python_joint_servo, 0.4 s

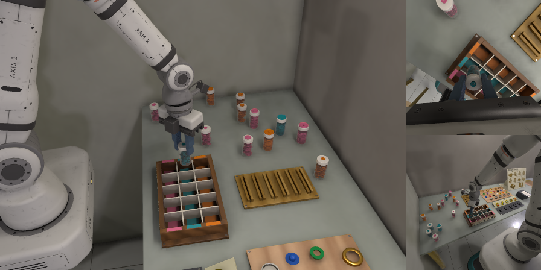R joints -15 17 131 -1 32 -24, 428 99 101, 1 -1 -100, 65 -76 1, 30. Torso joints 464. Base. Camera 347 -622 704, 14 78 -61, 97 -22 -5
arm.servo_j([-0.268, 0.293, 2.290, -0.017, 0.552, -0.424])
arm.gripper.move(0.030)
torso.move(0.464)
base.move(0.000, 0.000, 0.000)

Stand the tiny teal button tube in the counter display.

arm.servo_j([-0.279, 0.300, 2.295, -0.009, 0.542, -0.420])
arm.gripper.move(0.025)
